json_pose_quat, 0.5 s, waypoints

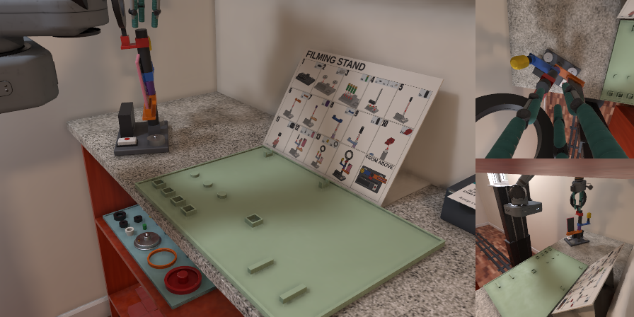R 467 284 1233, -1 20 -98, 73 -67 -15, 42. Camera -2 -810 1386, 52 74 -43, 82 -57 -1
{"arm": {"position": [0.467, 0.284, 1.233], "rotation": [0.095, -0.912, -0.397, -0.035], "gripper": 0.042}}

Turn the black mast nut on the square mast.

{"arm": {"position": [0.471, 0.315, 1.226], "rotation": [0.104, -0.916, -0.385, -0.036]}}
